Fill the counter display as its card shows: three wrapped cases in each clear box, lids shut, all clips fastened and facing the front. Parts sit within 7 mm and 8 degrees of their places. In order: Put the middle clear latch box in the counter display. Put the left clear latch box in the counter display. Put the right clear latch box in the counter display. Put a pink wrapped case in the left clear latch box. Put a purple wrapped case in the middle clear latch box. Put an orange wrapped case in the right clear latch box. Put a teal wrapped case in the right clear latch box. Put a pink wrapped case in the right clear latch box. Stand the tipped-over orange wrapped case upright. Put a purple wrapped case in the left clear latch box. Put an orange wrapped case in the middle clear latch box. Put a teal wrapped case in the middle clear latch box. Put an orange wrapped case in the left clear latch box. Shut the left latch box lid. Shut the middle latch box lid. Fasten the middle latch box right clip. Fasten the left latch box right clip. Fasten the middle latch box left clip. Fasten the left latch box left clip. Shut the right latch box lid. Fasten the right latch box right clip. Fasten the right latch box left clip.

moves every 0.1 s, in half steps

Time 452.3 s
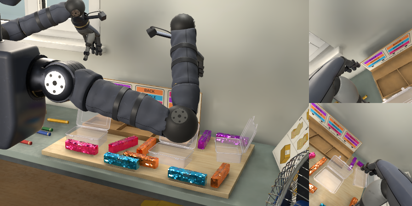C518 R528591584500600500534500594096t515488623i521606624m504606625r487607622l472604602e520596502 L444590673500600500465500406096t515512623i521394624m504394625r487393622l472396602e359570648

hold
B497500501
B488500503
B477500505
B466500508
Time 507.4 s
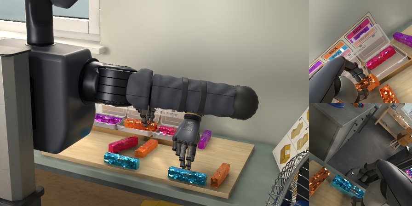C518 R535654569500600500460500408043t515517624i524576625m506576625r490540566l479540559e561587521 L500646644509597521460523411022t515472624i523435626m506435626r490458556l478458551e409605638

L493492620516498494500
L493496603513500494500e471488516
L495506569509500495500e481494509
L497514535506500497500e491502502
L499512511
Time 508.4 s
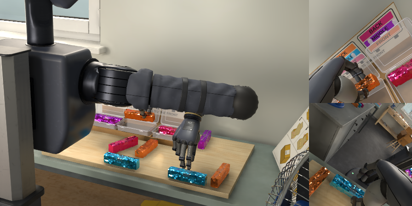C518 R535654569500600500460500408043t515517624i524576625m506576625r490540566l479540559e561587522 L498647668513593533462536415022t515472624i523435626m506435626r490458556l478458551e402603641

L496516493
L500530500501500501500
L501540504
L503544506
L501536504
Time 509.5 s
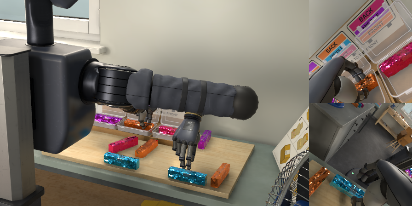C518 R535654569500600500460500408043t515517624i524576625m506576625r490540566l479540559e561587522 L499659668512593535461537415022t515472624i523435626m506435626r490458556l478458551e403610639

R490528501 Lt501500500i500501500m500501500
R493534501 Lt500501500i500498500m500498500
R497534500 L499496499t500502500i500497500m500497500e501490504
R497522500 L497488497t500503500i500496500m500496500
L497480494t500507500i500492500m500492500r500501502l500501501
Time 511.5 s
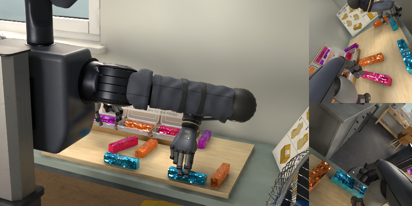C518 R534661569500600500460500408043t515517624i524576625m506576625r490540566l479540559e561589524 L462644629514599501401514507044t515483625i524424626m506424625r490460566l478461559e357575648

L443494441499560511500
L442496439501560513500
L439498436502562511500
L445502439502556511500
L454510450502548509500
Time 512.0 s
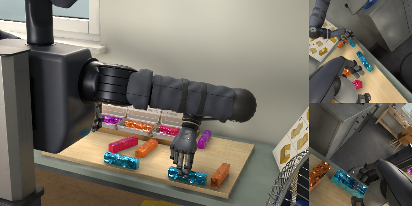C518 R534661569500600500460500408043t515517624i524576625m506576625r490540566l479540559e561589524 L446643613504600499419504558044t515483625i524424626m506424625r490460566l478461559e353571646

L470518467503534506500
L484522482501518504500
L493514493
L497506500
hold
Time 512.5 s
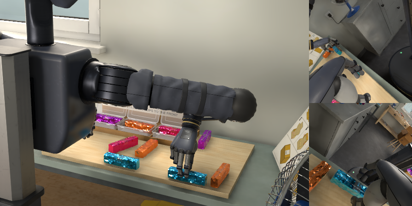C518 R534661569500600500460500408043t515517624i524576625m506576625r490540566l479540559e561589524 L441647608500600500430501571044t515483625i524424626m506424625r490460566l478461559e354573647

hold
Rt500503500i500497500m500497500
Rt500505500i500496500m500495500
Ri500496500m500495500
Rt500504500i500496500m500495500
Rt500504500i500496500m500495500
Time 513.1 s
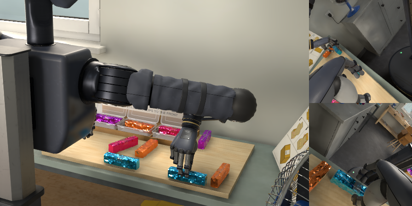C518 R534661569500600500460500408034t515522624i524571625m506571625r490540566l479540559e561589524 L441647608500600500429501571044t515483625i524424626m506424625r490460566l478461559e354573647

Ri500496500m500495500
Rt500504500i500496500m500495500
Rt500504500i500496500m500495500
Rt500501500i500496500m500499500
Rt500499500i500496500
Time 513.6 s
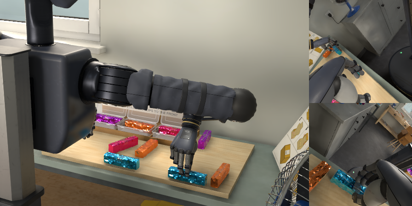C518 R534661569500600500460500408025t515525625i524566625m506565626r490540566l479540559e561589524 L441647608500600500429501571044t515483625i524424626m506424625r490460566l478461559e354573647

Rt500503499i499500500m500498499
Rt501509498i499499499m500495498r500501498l500500499
Rt501513497i499497499m500494498r500500497l501500497
Rt501513497i499496499m500494498
Rt501511498i499495499r500500497
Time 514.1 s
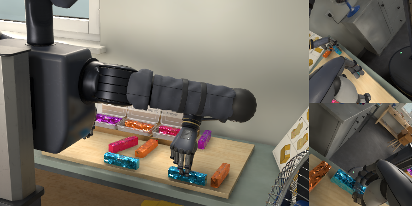C518 R534661569500600500460500408022t515527624i523565625m507565625r490540563l479540557e561589524 L441647608500600500429501571044t515483625i524424626m506424625r490460566l478461559e354573647

Rm499493498r500500497l500500498
Rl500500498
Rr500500497l500500498
Ri500496499m500494498l500501498
Rt500511497r500501497l500501498
hold
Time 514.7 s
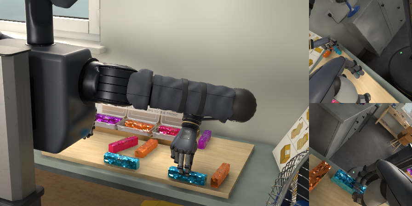C518 R534661569500600500460500408022t515527624i524565625m506564625r491540558l479541553e561589524 L441647608500600500429501571044t515483625i524424626m506424625r490460566l478461559e354573647

Rl500501498
Rr499501498
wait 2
Rr500502499
R500498500
R500484500
R500464500
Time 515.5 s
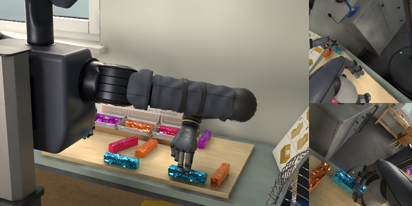C518 R534659569500600500460500408022t515527624i524565625m506564626r490543556l478541551e561589523 L441647608500600500429501571044t515483625i524424626m506424625r490460566l478461559e354573647

R500444500500502500500
R497434503500506500500e503474492
R491446519499518501500
R481466539496534501500
R475482555494550503500
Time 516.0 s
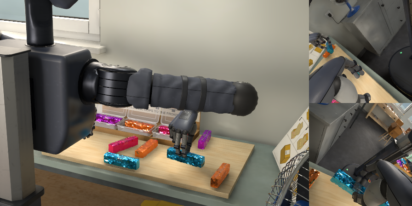C518 R531646575499600498444498417022t515527624i524565625m506564626r490543556l478541551e562585524 L441647608500600500429501571044t515483625i524424626m506424625r490460566l478461559e353574647

R470492565496562504500
R467496568497566506500
R467496568497566506500
R467494568497566506500
R467494568500568506500e500498506
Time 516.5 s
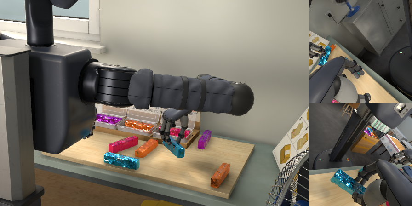C518 R522644594493600497406492466022t515527624i524565625m506564626r490543556l478541551e561587531 L441647608500600500429501571044t515483625i524424626m506424625r490460566l478461559e353574647

R467494568500568506500 Le503496500
R468494566500566506500
R468496566503566506500
R467496568503566506500t499510498
R466494566504568507500
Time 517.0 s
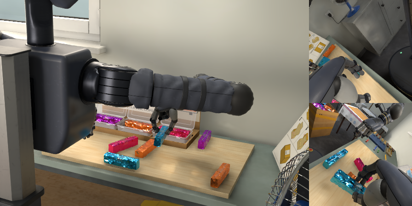C518 R513643613487599503405487528022t515527624i524565625m506564626r490543556l478541551e561587532 L441647608500600500429501571044t515483625i524424626m506424625r490460566l478461559e354573647

R466494566505568506500
R467496565506568503500e500492506
R467494565506566503500e499482517
R469494558506558503500
R471494551506552503500
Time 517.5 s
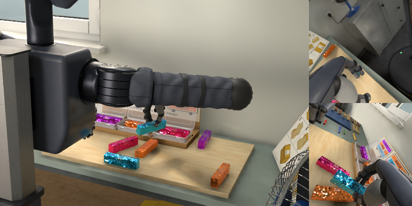C518 R504642630488598513437482576022t514527624i524565625m506564626r490543556l478541551e560585536 L441647608500600500429501571044t515483625i524424626m506424625r490460566l478461559e354573647

R472496547507548502500e494500529
R472496547507546502500e490526533
R474496548507548502500e484550539
R470494554506554500500e476556554
R466494561506560500500
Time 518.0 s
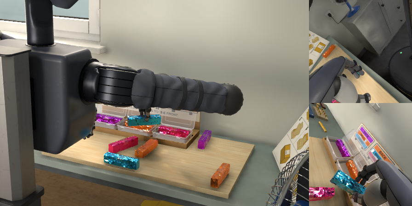C518 R497641644495597522479478595022t514527624i524565625m506564626r490543556l478541551e557592546 L441647608500600500429500571044t515483625i524424626m506424625r490460566l478461559e354573647

R464492568508566500500
R464494570510568499500
R466500566509564498500
R467514556506558497500e422532592
R475526541504544496500
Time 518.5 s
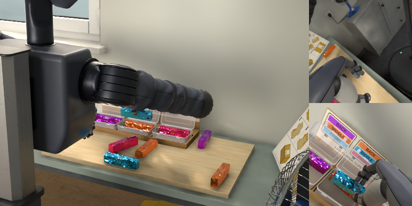C518 R489641661508596527530472591022t514527624i524565625m506564626r490543556l478541551e540604572 L441647608500600500429501571044t515483625i524424626m506424625r490460566l478461559e354573647

R486534521503522497500
R497530506501508499500
R501516499t501511497i500497499
hold
hold
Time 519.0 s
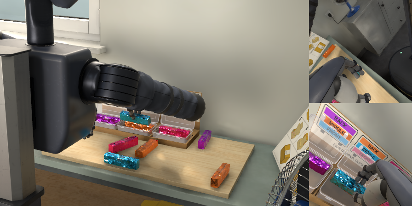C518 R488647663512596527539470587022t514527624i524565625m506564626r490543556l478541551e534608576 L441647608500600500430501571044t515483625i524424626m506424625r490460566l478461559e354573647

hold
R499514499500498500500
R500528497501496499500
R500536497
R500536500
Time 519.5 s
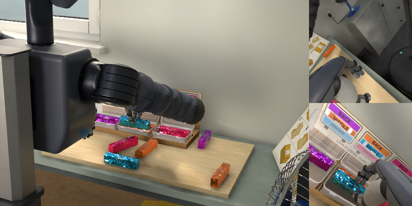C518 R488653663512595528538470588022t515527624i524565625m506564626r490543556l478541551e534611574 L441647608500600500429501571044t515483625i524424626m506424625r490460566l478461559e354573647

R503528506
R505520512e497500503
R506518513
R505514512
R503510506
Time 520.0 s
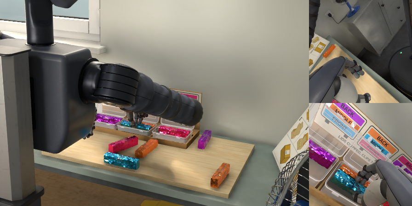C518 R489658666512595528538470588022t515527624i524565625m506564626r490543556l478541551e533613575 L441647608500600500429501571044t515483625i524424626m506424625r490460566l478461559e354573647

hold
hold
hold
R500498500t500505499i500498500m500497499
R501496501t499500500i500499500m500499500
R503496506t500498500i500502500m500501500
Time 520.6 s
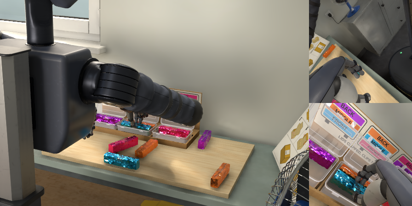C518 R489658666512595528538470588024t514525624i524565625m506565626r490543556l478541551e533613575 L441647608500600500429501571044t515483625i524424626m506424625r490460566l478461559e354573647

R504496510t500498500i500503500m500503500
R505496514t500497500i500505500m500504500
R509498519t500493500i500508500m500510500r500499502l500499502
R509500519i500508500m500510500r500497503l500499504
R508498515t501495500r500498506l500499503
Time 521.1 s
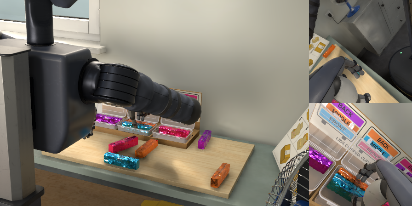C518 R491658671512595528538470588042t514518624i524575625m506575626r490541558l478540554e532612576 L441647608500600500429501571044t515483625i524424626m506424625r490460566l478461559e354573647

R505494509r500499504l501499505
R501488501t501499500m500500499
R497476494r500500502l501499504
R496464487r500500502l500500502
R506452471499500501500t500501500r500500502e526474490
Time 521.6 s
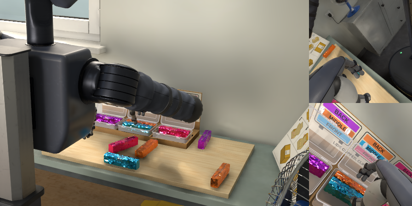C518 R491651669512595528538470588044t515516624i524576625m506576625r490541563l479539559e533610576 L441647608500600499429501571044t515483625i524424626m506424625r490460566l478461559e354573647

R521446449496500501500r500500502l500500501 L503500500
R543454426493500504500r500500502 L515500508
R563466405490500504500r500500502 L532500517
R573472399490500504500e571468409 L559502533
R576474396488500505500e567462399 L584502548
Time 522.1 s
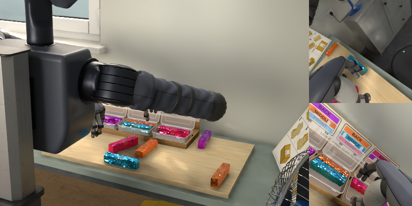C518 R505641646509597521538477589043t515517624i524576625m506576625r490540566l478539560e548602560 L451647614500600499429501571044t515483625i524424626m506424625r490460566l478461559e360574648

R576474399488500505500e558464391 L599502559
R574474397490502504500e548458386 L603504563
R570476402490502504500 L599510559
R562478411490500504500 L587518551e582526496
R546484434493500504500 L555524534
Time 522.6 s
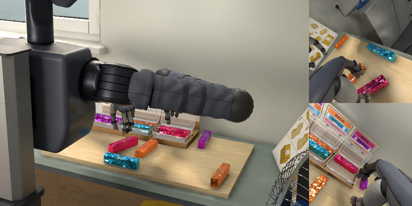C518 R524634620506599513540486591043t515517624i524576625m506576625r490540566l478539560e560591529 L477650629500600499430501571044t515483625i524424626m506424625r490460566l478461559e384581649

R529490460494500503500 L523528517
R511496482 L505520506
hold
hold
hold
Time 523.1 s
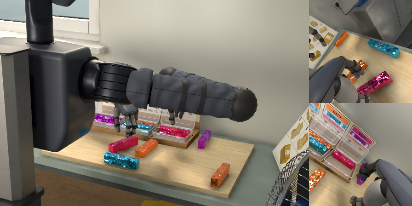C518 R526633616505599511540488591043t515517624i524576625m506576625r490540566l478539560e561588522 L478653630500600499430501571044t515483625i524424626m506424625r490460566l478461559e387584649

L500518500t500495500i500505500m500504500
L501536501
L500540500t500495500i500505500m500504500
L500530500501502501500t500495500i500506500m500504500
L500518500t500496500i500506500m500504500
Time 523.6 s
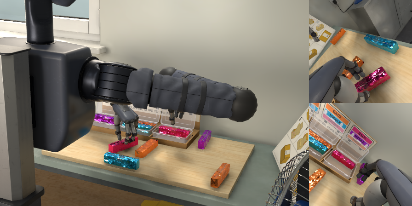C518 R526633617505599511540488591043t515517624i524576625m506576625r490540566l478539560e561588522 L478661630500600500430500571031t515477625i524431626m506429625r490460566l478461559e389588648

Lt500495500i500506500m500504500
L499500499t500495500i500506500m500504501
Lt499500500i500501500m500504501
Lm500505500
Lt500500499m500506499
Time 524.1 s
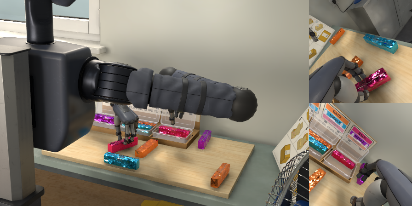C518 R526633616505599511540488591043t515517624i524576625m506576625r490540566l478539560e561588522 L478662630500600500430500571026t515476625i524435626m506435626r490460566l478461559e389589648

Lt501494499i500504499m500502499
Lt501488498i500506499m500502499r500500498l501500499
Lt501484497i499507498m500504498r500500497l501500497
L500496500
L500482500t501488497i499507498m500506498r500500497
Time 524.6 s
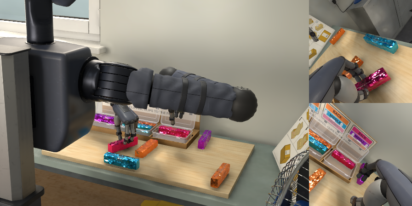C518 R526633616505599511540488591043t515517624i524576625m506576625r490540566l478539560e561588522 L478661630500600500430500571022t515473625i524436626m506435626r490460563l479461557e389589648

L500466500500498500500r500500497l501500498e496474504
L501454504500492500500t501488497l501499498e491464505
L502450509501484501500r500500497l500499498e488458505
L507460520503466503500l500500498
L510474532504450504500r500499497l500500498
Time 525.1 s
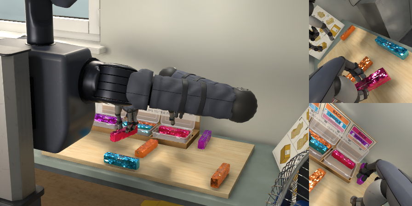C518 R526633616505599511540488591043t515517624i524576625m506576625r490540566l478539560e561589522 L479651633498600501420498561022t515473625i524436626m507435626r491460559l479460554e387579649

L512484537504440507500
L512486537502436509500e516428494
L512486537502436509500r499499499l500499499
L514484539502436509500
L514486539500436508500e533444483
